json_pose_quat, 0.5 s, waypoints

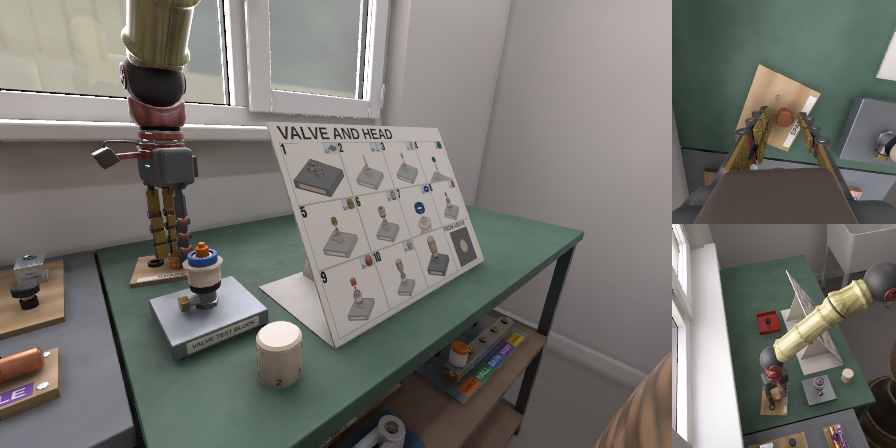R 713 -277 822, 0 1 -100, -98 19 0, 46. Base. Camera 241 48 1046, 42 -85 -31, -89 -45 4
{"arm": {"position": [0.713, -0.277, 0.822], "rotation": [0.001, -0.635, 0.773, 0.004], "gripper": 0.046}, "base": [0.000, 0.000, 0.000]}

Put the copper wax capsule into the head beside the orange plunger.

{"arm": {"position": [0.713, -0.277, 0.819], "rotation": [0.002, -0.634, 0.773, 0.003], "gripper": 0.016}}
